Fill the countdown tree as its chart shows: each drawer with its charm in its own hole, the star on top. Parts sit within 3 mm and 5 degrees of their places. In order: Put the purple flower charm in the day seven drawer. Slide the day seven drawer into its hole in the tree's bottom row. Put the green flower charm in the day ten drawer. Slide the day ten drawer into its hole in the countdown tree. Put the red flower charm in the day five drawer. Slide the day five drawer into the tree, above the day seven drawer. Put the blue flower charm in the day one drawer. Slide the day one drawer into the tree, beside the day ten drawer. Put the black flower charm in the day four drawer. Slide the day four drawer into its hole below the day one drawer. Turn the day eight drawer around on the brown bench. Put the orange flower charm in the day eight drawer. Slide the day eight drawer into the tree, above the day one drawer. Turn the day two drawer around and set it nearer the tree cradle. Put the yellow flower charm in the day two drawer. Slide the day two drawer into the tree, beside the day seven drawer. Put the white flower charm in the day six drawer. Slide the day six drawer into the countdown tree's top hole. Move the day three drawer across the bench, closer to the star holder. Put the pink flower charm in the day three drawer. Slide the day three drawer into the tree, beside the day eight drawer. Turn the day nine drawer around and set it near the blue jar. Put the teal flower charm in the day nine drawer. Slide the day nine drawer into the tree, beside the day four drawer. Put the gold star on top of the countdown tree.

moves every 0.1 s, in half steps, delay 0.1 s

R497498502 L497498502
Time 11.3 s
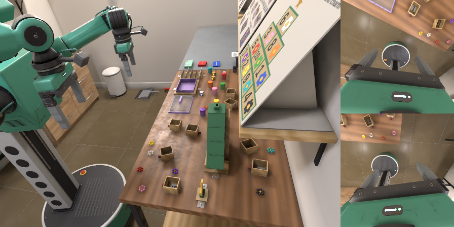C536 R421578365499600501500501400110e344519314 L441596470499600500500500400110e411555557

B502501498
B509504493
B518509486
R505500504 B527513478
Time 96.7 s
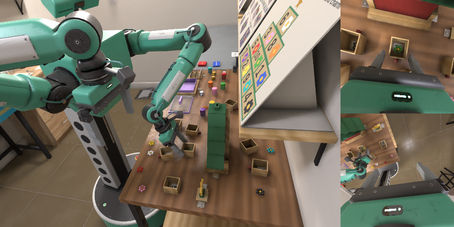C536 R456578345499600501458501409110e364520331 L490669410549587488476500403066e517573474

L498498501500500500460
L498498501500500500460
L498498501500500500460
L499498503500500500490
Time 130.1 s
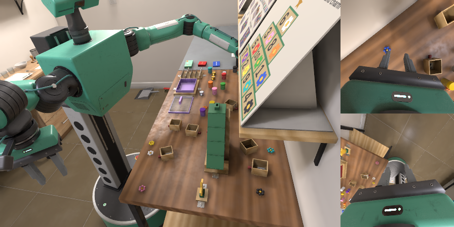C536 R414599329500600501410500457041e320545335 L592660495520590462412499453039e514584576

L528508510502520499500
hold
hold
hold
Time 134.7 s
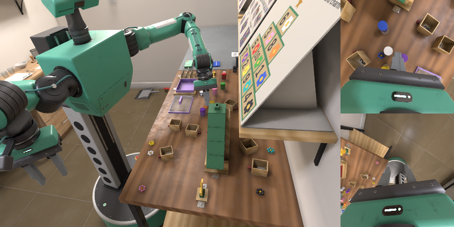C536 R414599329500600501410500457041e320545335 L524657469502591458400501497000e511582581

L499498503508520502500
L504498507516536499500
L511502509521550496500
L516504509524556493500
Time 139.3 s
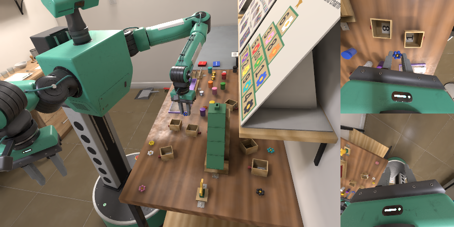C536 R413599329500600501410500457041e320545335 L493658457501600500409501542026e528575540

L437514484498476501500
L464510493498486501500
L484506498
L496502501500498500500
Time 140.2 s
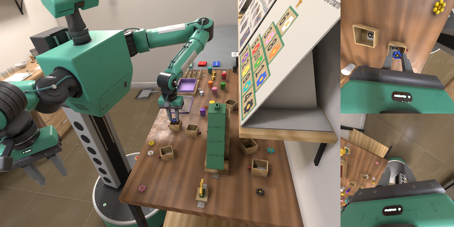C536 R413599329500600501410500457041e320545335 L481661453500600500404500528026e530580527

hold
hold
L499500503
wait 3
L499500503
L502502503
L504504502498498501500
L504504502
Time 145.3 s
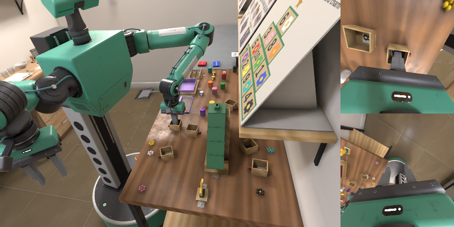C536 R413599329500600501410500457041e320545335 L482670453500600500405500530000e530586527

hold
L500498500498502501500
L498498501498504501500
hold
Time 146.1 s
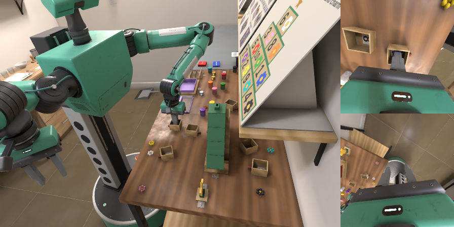C536 R413599329500600501410500457041e320545335 L482670453500600500406500533000e530586528

L498500501499504498500
hold
L499498503500502500500
L499498503500502500500
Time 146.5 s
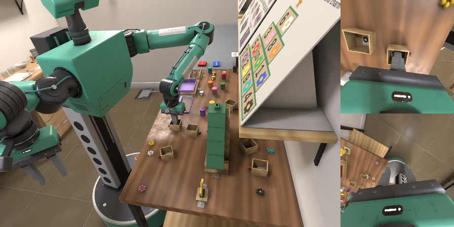C536 R413599329500600501410500457041e320545335 L482670453500600499406501535000e530585527

L499498503500502500500
L499498503500502500500
L499498503500504500500
hold
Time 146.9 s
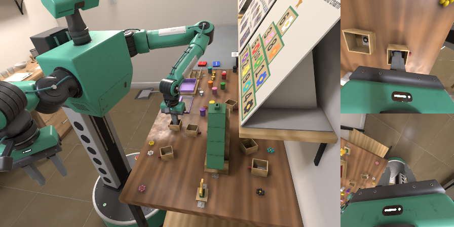C536 R413599329500600501410500457041e320545335 L482670453500600500407500537000e530584527

L498500501500502500500
L498500501500502500500
L499500503500502500500
L499498503500502500500
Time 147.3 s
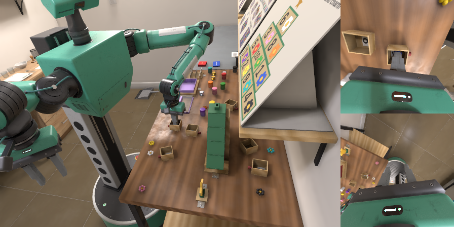C536 R413599329500600501410500457041e320545335 L482670453500600500408500538000e530584527

L499498503500502500500
hold
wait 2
L498502501
L498504501
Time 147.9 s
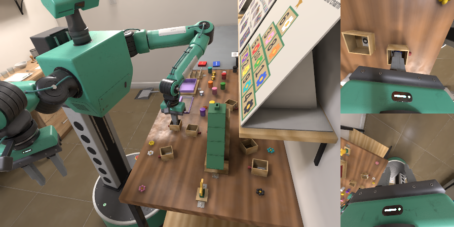C536 R413599329500600501410500457041e320545335 L482670453500600500408500540000e530584527

L499504503500502500500
L499504503
L499498503
hold
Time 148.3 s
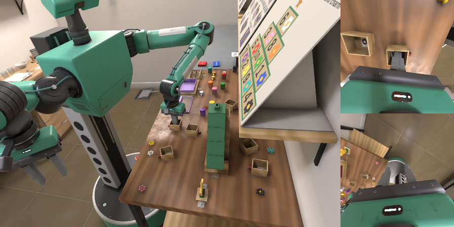C536 R413599329500600501410500457041e320545335 L482670453500600500408500540000e530585526

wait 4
L499502503
L499504503
hold
hold
L499504503498498501500
hold
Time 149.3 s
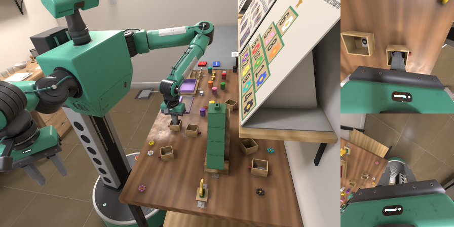C536 R413599329500600501410500457041e320545335 L482670453500600500408500540000e530585526

L499504503500498500500
L499504503500496500500
hold
L499504503500498500500
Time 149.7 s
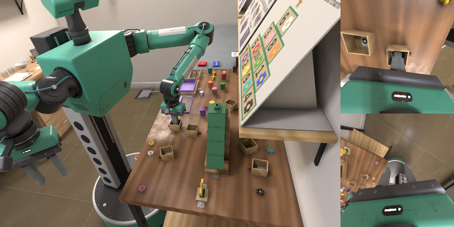C536 R413599329500600501410500457041e320545335 L482670453500600500408500538000e530585527

L499504503500496500500
hold
hold
L499504503500498500500
L499504503500496500500
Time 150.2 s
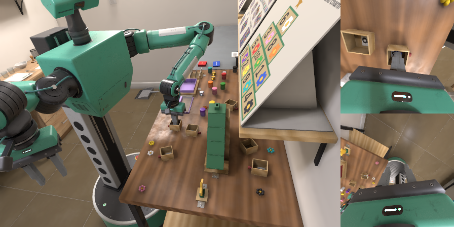C536 R413599329500600501410500457041e320545335 L482670453500600500407500537000e530585527

L499504503500496500500
hold
L499504503500496500500
hold
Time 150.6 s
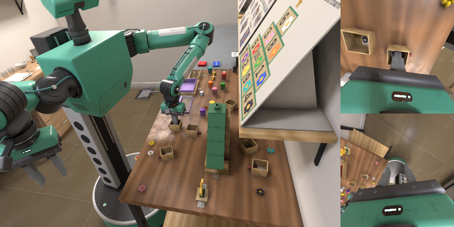C536 R413599329500600501410500457041e320545335 L482670453500600500406500535000e530585527

L499504503500496500500
hold
hold
L499504503498496501500
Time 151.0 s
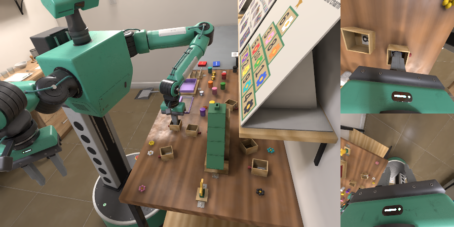C536 R413599329500600501410500457041e320545335 L482670453500600500405500533000e530586527

hold
L499504503500496500500
hold
L498504501500498500500
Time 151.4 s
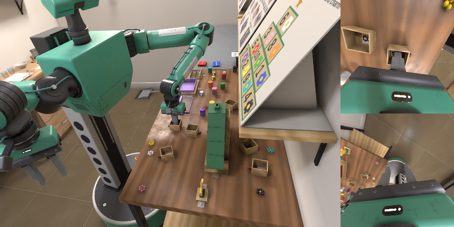C536 R413599329500600501410500457041e320545335 L482670453500600500405500531000e530586527

L498504501499498498500
L499504503499496498500
hold
L499504503498498501500
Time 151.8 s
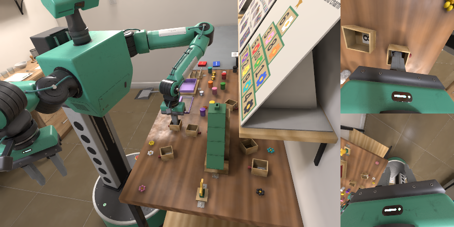C536 R413599329500600501410500457041e320545335 L482670453501600500404501529000e530586527

L499504503498496501500
hold
L499504503500498500500
L498504504500496500500
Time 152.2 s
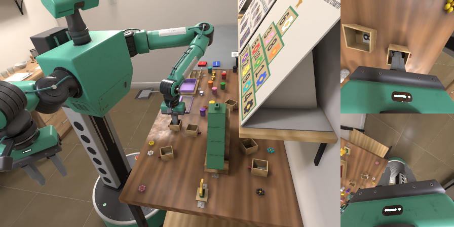C536 R413599329500600501410500457041e320545335 L482670453500600499404500527000e530586528

hold
L498504501500498500500
L498504501500498500500
L499504503500496500500
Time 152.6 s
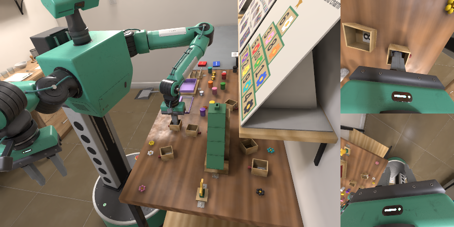C536 R413599329500600501410500457041e320545335 L482670453500600500403500525000e530586527

hold
L498504504500498500500
L498504504500496500500
hold
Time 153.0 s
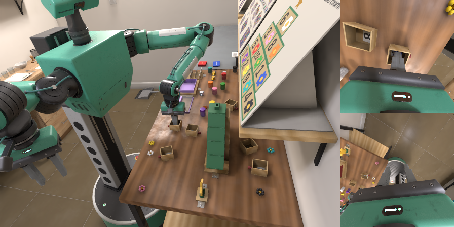C536 R413599329500600501410500457041e320545335 L482670453500600500403500523000e530586527

L499504503498498501500
L499504503498496501500
hold
L497504502500498500500
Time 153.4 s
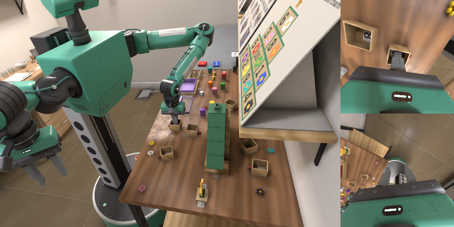C536 R413599329500600501410500457041e320545335 L482670453500600499402500521000e530587528

L497504502500498500500
L498504501500496500500
hold
L499504503500498500500
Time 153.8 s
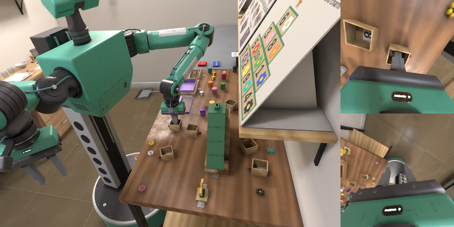C536 R413599329500600501410500457041e320545335 L482670453500600500402500519000e530587528

L499504503500498500500
L499504503500496500500
hold
L499504503498496501500
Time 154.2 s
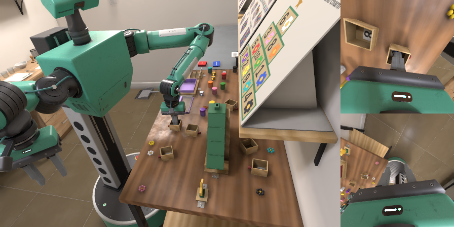C536 R413599329500600501410500457041e320545335 L482670453500600500402500517000e530587527

hold
L498504504500498500500
L498504504500496500500
hold
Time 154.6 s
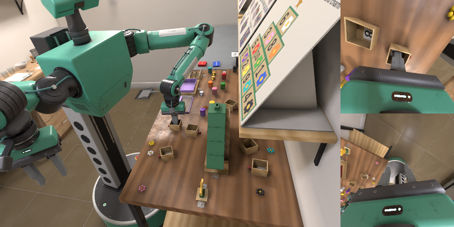C536 R413599329500600501410500457041e320545335 L482670453500600500401500516000e530587528

L499504503500498500500
hold
L498502501
L498500501
L499496503
L499494503
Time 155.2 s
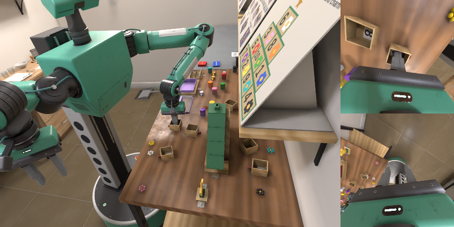C536 R413599329500600501410500457041e320545335 L482670453500600500401500514000e530587528

L499494503500502500500
hold
L498498501500504500500
hold
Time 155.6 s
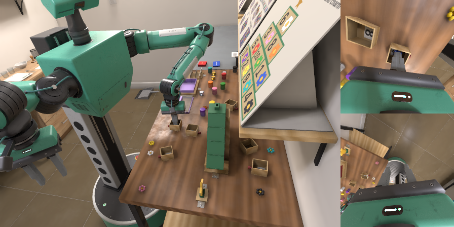C536 R413599329500600501410500457041e320545335 L482670453500600500401500515000e530587528

L499500503499504498500
L499500503499504498500
L499500503500504500500
hold
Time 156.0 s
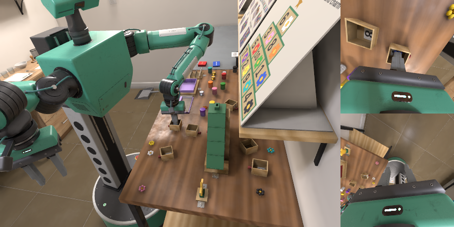C536 R413599329500600501410500457041e320545335 L482670453500600500402500517000e530587528

L498498501500504500500
hold
L499498503500504500500
L499500503500504500500
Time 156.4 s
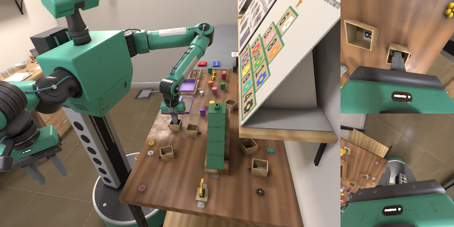C536 R413599329500600501410500457041e320545335 L482670453500600500402500520000e530587527

L499500503500504500500
L499500503500504500500
L499498503
L499498503498502501500
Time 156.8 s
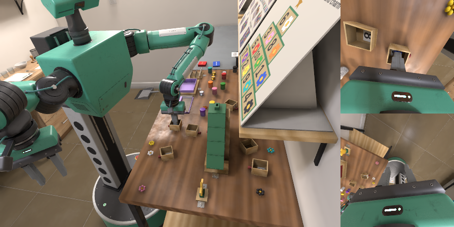C536 R413599329500600501410500457041e320545335 L482670453500600500403500523000e530586527

hold
hold
hold
L498500501500502500500
